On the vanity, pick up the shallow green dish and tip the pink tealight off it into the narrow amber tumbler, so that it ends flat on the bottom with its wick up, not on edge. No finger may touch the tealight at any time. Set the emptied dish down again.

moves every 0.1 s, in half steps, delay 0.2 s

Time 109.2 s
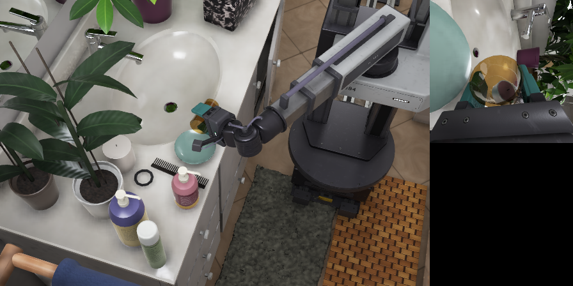C558 R483796457434528570473405512053e533782439

R504522509464500519500
R506544515434500533500
R506542510437500532500
R503532506452500522500
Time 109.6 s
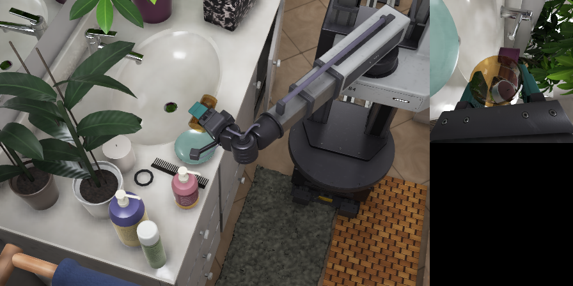C558 R483795457434527570474404513053e533782440

R503520504466500516500
R502512501474500511500
R502510501476500510500
R500510500475500512500
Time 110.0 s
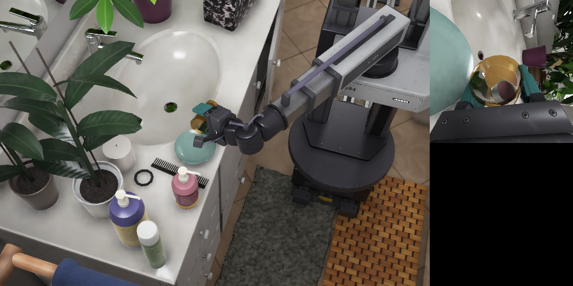C558 R483800458430535562485408536053e536782444

R500510500475500512500
R500508500484500509500
hold
hold
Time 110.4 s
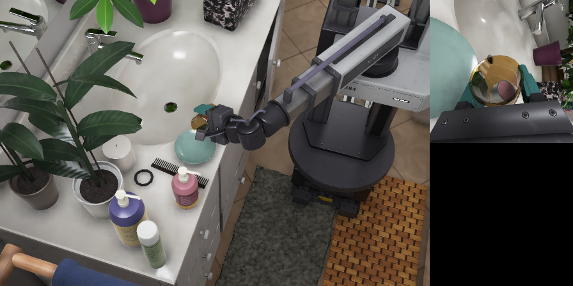C558 R483801458428540556492414551053e537782447

hold
R503492504519500490500
R505484507538500480500
R504476509550500475500
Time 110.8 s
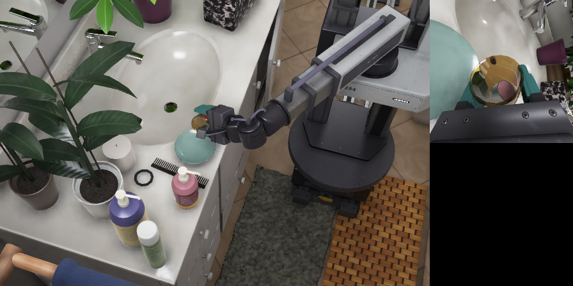C558 R483802458427540556493415551053e537782447

R499470502553500474500
R482460463565500469500
R468456433567500468500
R488486473521502491500
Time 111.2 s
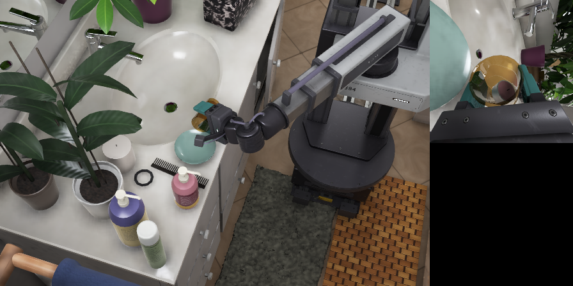C558 R483796458434529569475405516053e534782441

R518520542467502519500
R527532556444500527500
R512526520454498521500
R498518492470500513500
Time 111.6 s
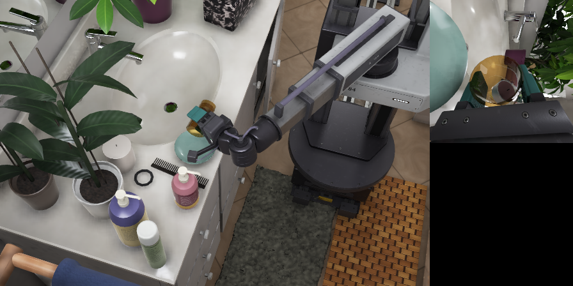C558 R483796458434528570476404516053e534782442

R498514495475500512500
R500514500475500512500
R500512500475500512500
R500512500475500512500
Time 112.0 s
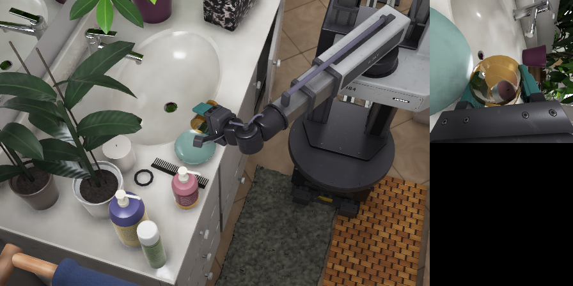C558 R483799458431536562485408536053e536782444

R500510500477500513500
R502506501484500509500
hold
R500500500
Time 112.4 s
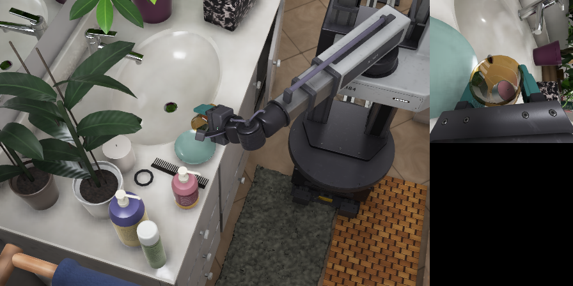C558 R483801458428539556492414550053e537782447

hold
hold
R503492506522500489500
R505482512541500479500
R507474513556500473500
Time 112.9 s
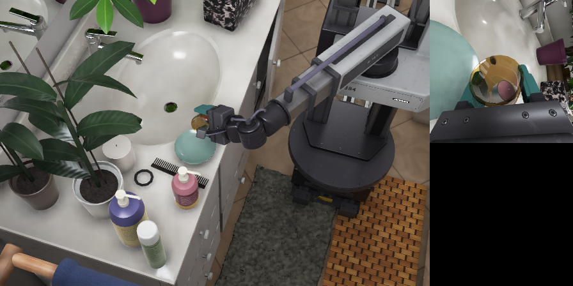C558 R483801458428539557492413549053e537782447

R501468503559500471500
R475458450568500467500
R454454409566500467500
R483486464520500493500
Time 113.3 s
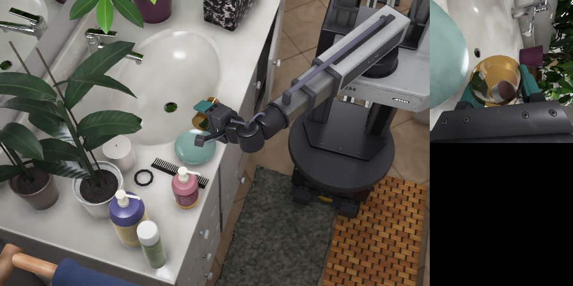C558 R484797459433530568476405518053e533782440

R528520557467500519500
R538536576443500530500
R515532527448500524500
R495522488462500516500
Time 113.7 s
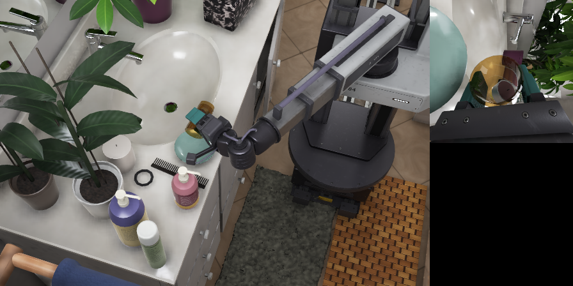C558 R483795458434527570475404512053e535783442

R496516491471500511500
R500512500475500512500
R502512501478500511500
R502512501475500512500
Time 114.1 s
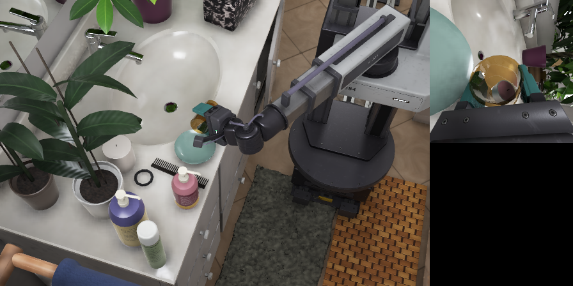C558 R483800458430536562486409538053e536782444

R500510500474500511500
R500506500482500508500
hold
hold
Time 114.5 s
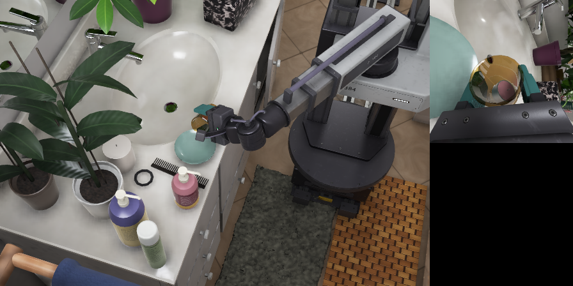C558 R483802458428540556492414551053e537782447

hold
R502490508525500488500
R506480515546500478500
R509470516562500470500
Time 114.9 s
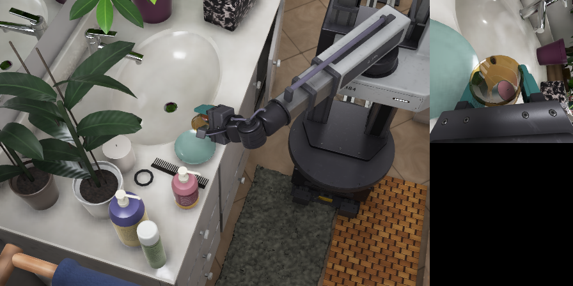C558 R483801459429538559489411544053e537782447

R503464504565500469500
R470454438573500467500
R443452387570500468500
R478486456521502491500
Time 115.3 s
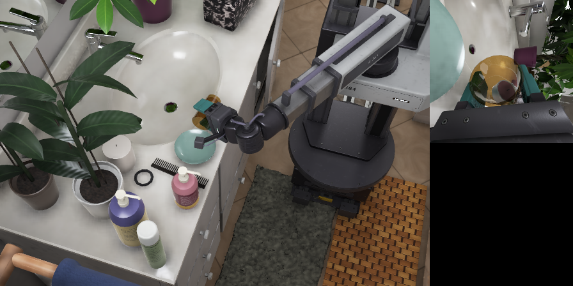C558 R483795457435526571471405508053e533782439

R533522568465500518500
R547540594435500531500
R518538530439500528500
R494528485455500521500
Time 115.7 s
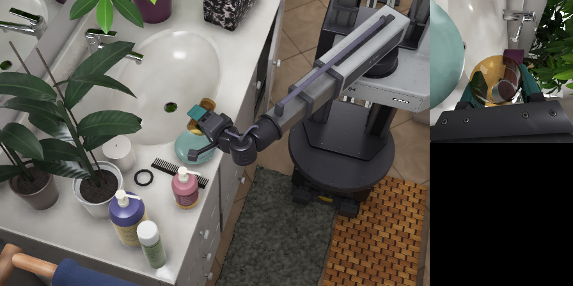C558 R484795460434528570475404514053e535782442

R496518491469500515500
R500514500475500512500
R500512500475500512500
R500512500474500513500
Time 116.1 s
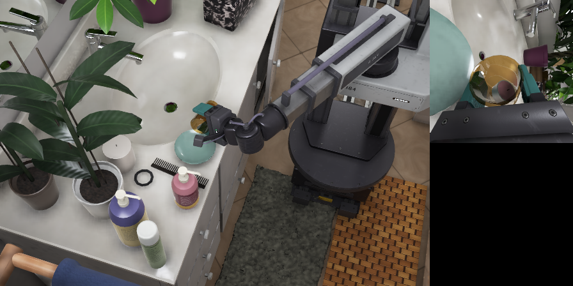C558 R483800458430537561487409539053e536782444

R502510501474500513500
hold
R500504500494500503500
hold
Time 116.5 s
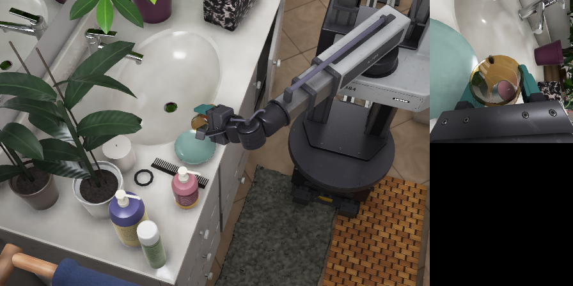C558 R483801458427540556493415552053e537782447

hold
hold
R497496501512500495500
R492492502525500488500
R491492500532498483500
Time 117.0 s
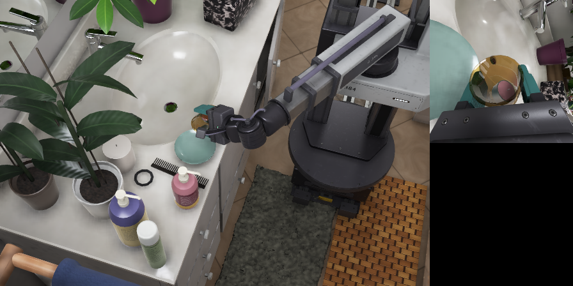C558 R483801458428539557491413548053e537782447

R494494494532498479500
R496496491530498478500
R497496489528498474500
R495496488526500473500
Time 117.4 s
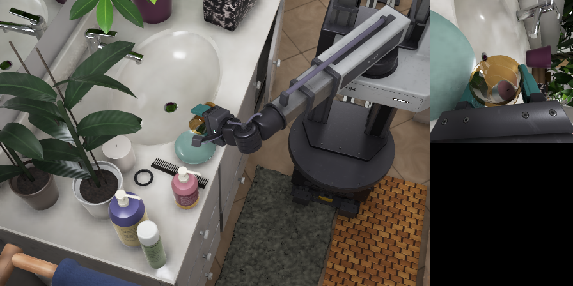C558 R481800457433536564478407529053e534782443

R495498488526500473500
R493500487526500473500
R496498486523500474500
R496496486521502478500
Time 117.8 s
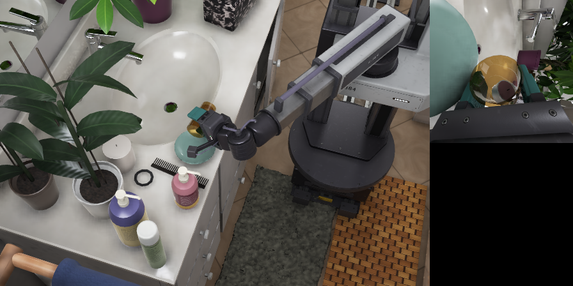C558 R481800455438536570463408515053e529782438

R497494489519502481500
R497492494517500486500
R497492496513500493500
hold
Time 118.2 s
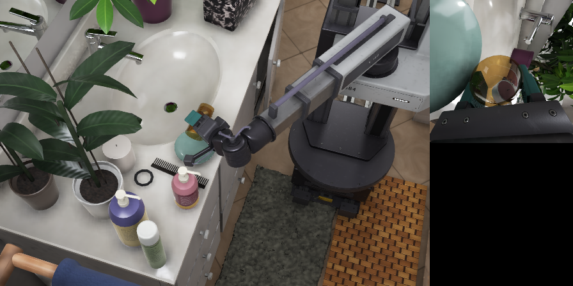C558 R480799453443535575451413503053e526782433

R500498500503500499500
R500500500
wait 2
R500504500
R500512500e500514500
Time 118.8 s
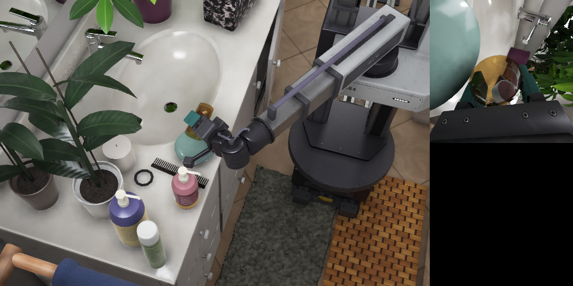C558 R480798453444533576450414501053e526782433

R500520500e500520500
R500518500e500518500
hold
hold
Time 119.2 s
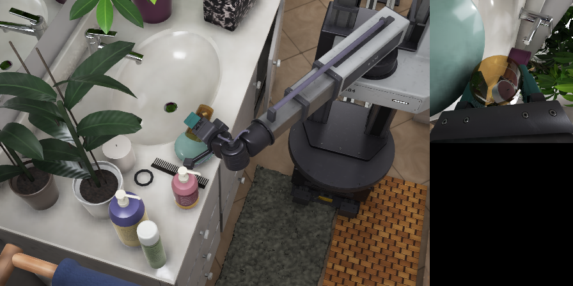C558 R480801453444533576450413501053e526785433

hold
R501496498505500498500
R499492497510500494500
R499490497513500493500
R499490497512500495500
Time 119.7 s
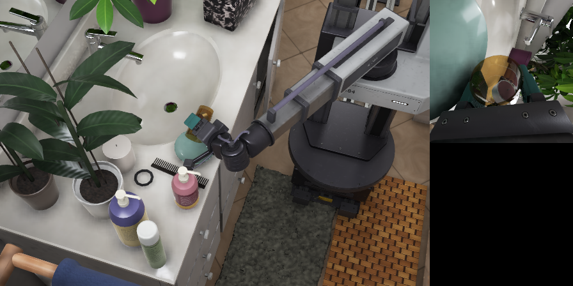C558 R480801453444532576449414499053e525785432

hold
hold
hold
hold
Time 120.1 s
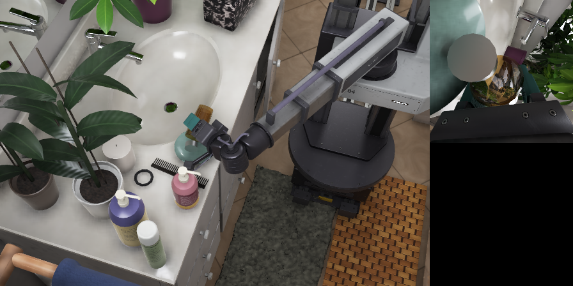C558 R480799452445529578446416494053e525785431

hold
hold
hold
R500496500
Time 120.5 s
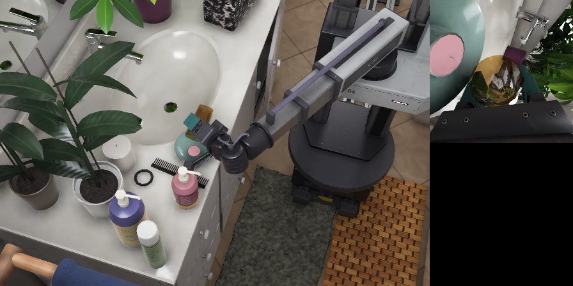C558 R480799452445529578447416494053e525785431

R500482500e498482499
R500464500e498466499
R500450500e498454499
R500446500e498450499
R500452500e498452499
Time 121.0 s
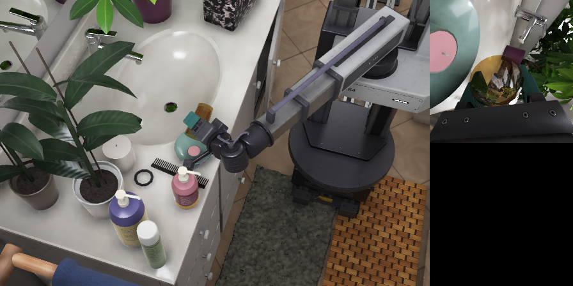C558 R480794452445529578447416494053e525780431

R500468500e498468499
hold
hold
hold
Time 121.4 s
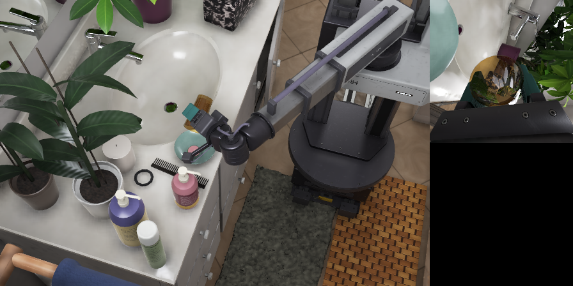C558 R480787452445529578447416494053e525773431

hold
hold
R511506497494500503500
R526512494485500506500
R547520489475500512500
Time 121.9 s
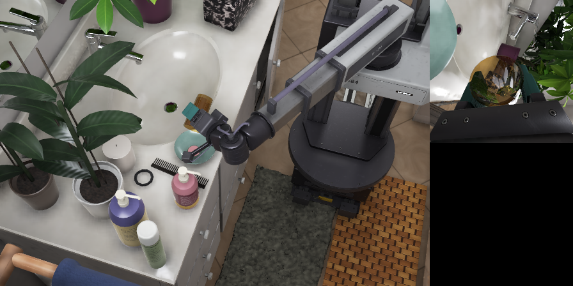C558 R480787452445529578447416494053e525773431

R561526485469500515500
R567528482465500518500
R567526482464500517500
R567524482465500515500
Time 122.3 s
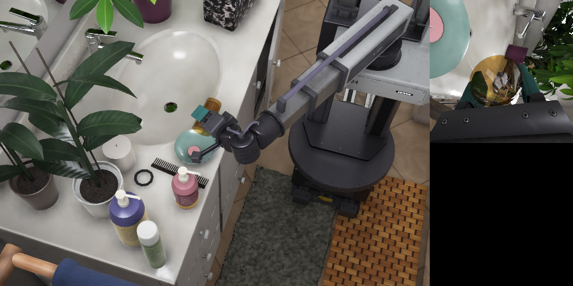C558 R489791450442537573454412508053e536773433

R567524482465500515500
R567520482464500517500
R563518480464500517500
R555516475464500517500
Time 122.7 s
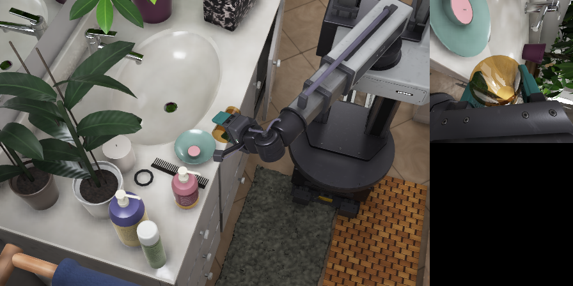C558 R503796446437547561465412532053e550773435

R544514469465500515500
R529512459465502518500
R517508448465502518500
R498504437465502518500
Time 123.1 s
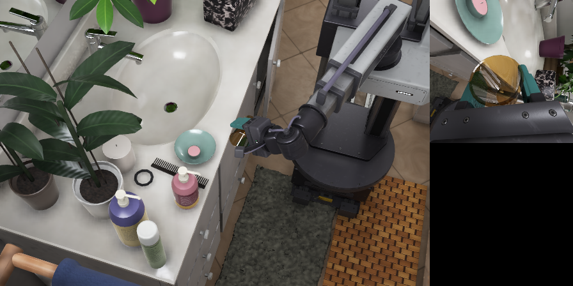C558 R512799441432552551474417550053e561773436

R485502428465502518500
R474500422464502519500
R473498419464502519500
R471494420466502520500
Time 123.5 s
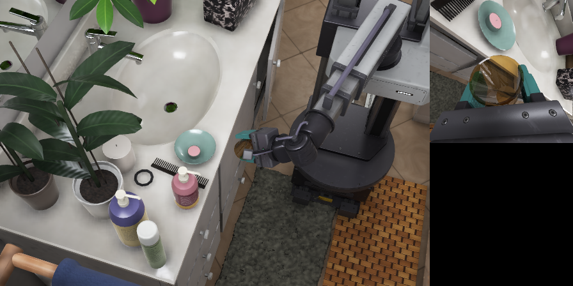C558 R511800429426554540485429569053e561773429

R471492420467502519500
R471492420467500519500
R472490421464500519500
R472486421464502519500
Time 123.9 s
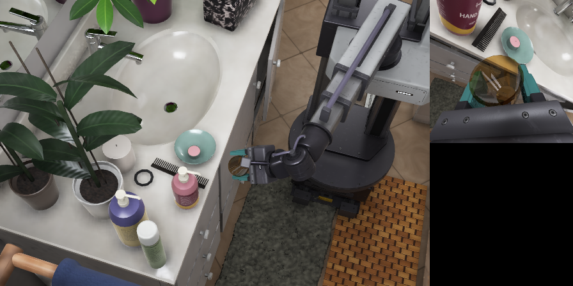C558 R506799413420552529495445583053e558773419

R471484420466502520500
R471482420467502519500
R471480423466502520500
R471478423464502519500
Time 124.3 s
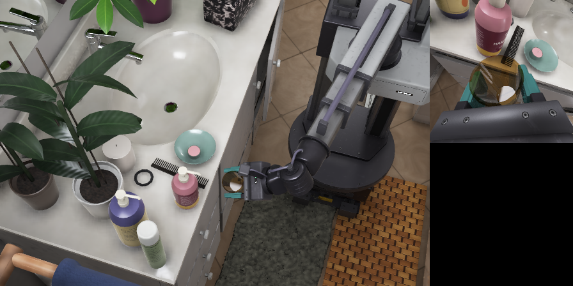C558 R500796396413546518502468595053e555773409

R469478424466502520500
R461478433467500519500
R450478445471500516500
R429484463481500510500
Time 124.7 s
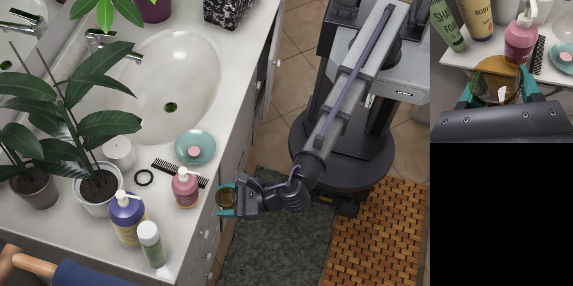C558 R494792383409539511507488599053e551773399

R409492480493500505500
R397498496
R402500504
R425500507
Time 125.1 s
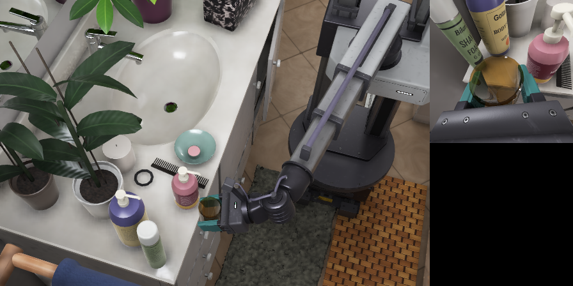C558 R477790376406534507507500600053e537773394

R449498506
R476498503
R490500501
hold
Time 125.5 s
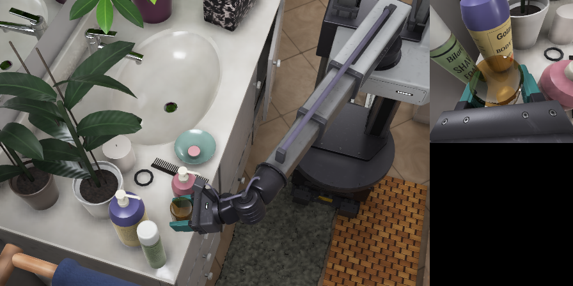C558 R466790377406534506507500600053e527773394

hold
hold
R502504501
R502518501e500518500
R500536500e500534500
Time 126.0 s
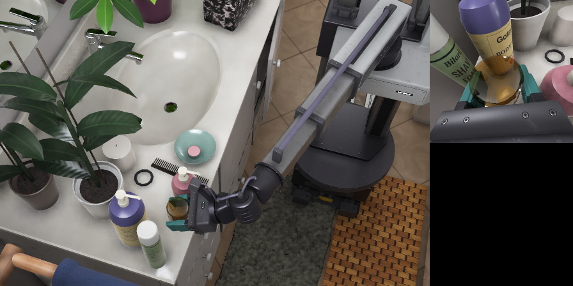C558 R466790377406534506507500600053e527773394

R500550500e498546499
R500554500e498550499
R500548500e501550498
R500534500e501536498
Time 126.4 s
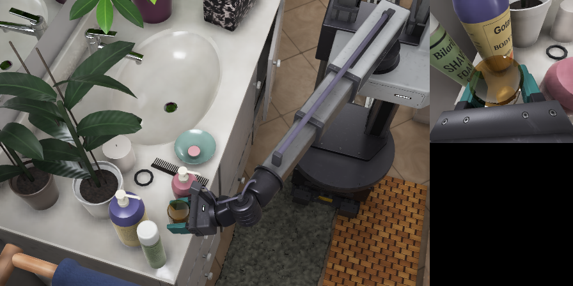C558 R466798377406534506507500600053e527781394

R500516500
hold
hold
hold
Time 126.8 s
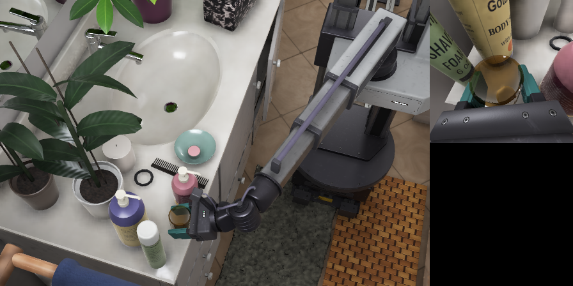C558 R466802377406534506507500600053e527786394

R500500500
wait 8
R500500500500500500513
hold
hold
hold
hold
hold
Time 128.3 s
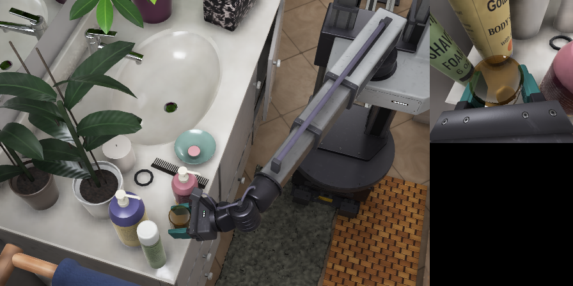C558 R466802377406534506507500600060e527786394

hold
hold
hold
hold
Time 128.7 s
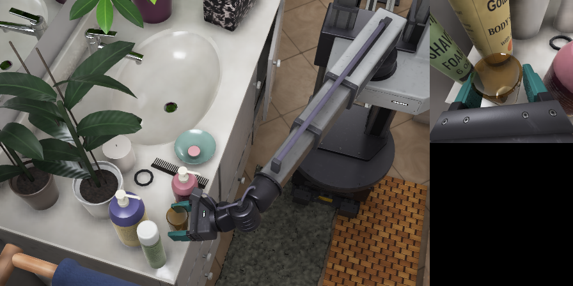C558 R466802377406534506507500600066e527786394

R504500500
R513500498
R529500497
R549500497
R568500496
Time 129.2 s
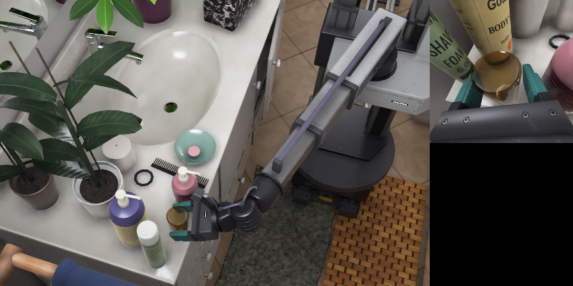C558 R470802377406534506507500600066e529786394

R585500494
R591500493
R592500493
R578500495
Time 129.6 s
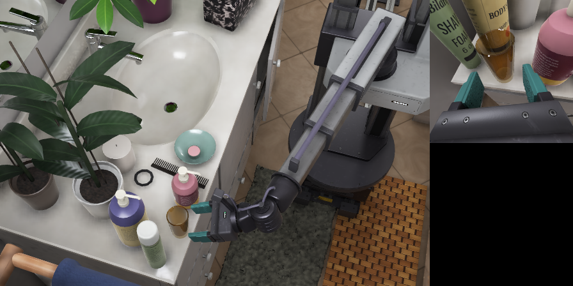C558 R483802376406534506507500600066e542786394

R557500495
R536500497
hold
hold
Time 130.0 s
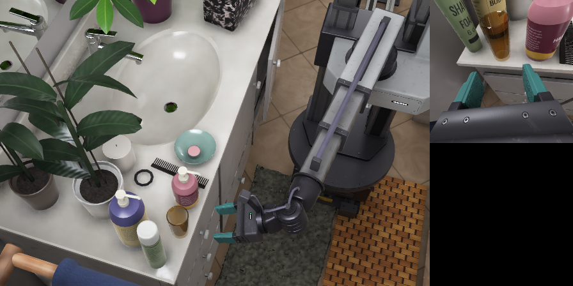C558 R496802375406534506507500600066e553786394

hold
hold
R500492500e500490500
R500476500e500474500
R500458500e500460500
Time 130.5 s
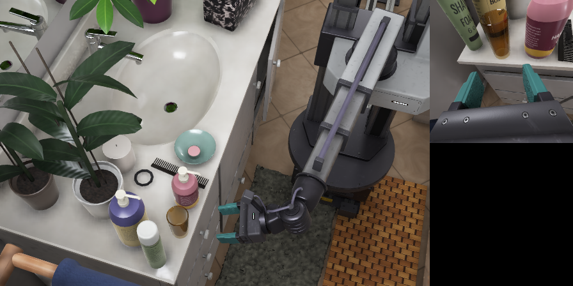C558 R496802375406534506507500600066e553785394

R500450500e500452500
R500456500e500456500
R500472500e500472500
hold
